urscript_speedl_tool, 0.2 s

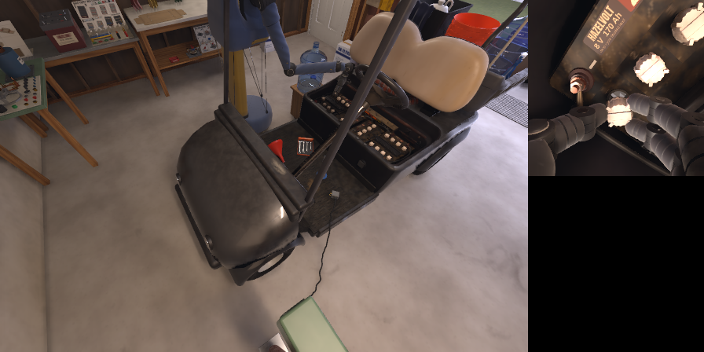R 706 1272 1932, -15 99 7, -40 0 -92, 20, tips 0 -20 176, 15 22 178, -15 22 178. Base. Camera 1822, 0 81 59, 100 0 0

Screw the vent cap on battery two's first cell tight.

speedl(in_tool([0.003, 0.000, 0.006, 0.00, 0.00, 0.00]), a=5)
rq_move(246)
set_thumb([0.000, 0.000, 0.000])
set_index([0.000, 0.000, 0.000])
set_middle([0.000, 0.000, 0.000])
set_base([0.000, 0.000, 0.00])
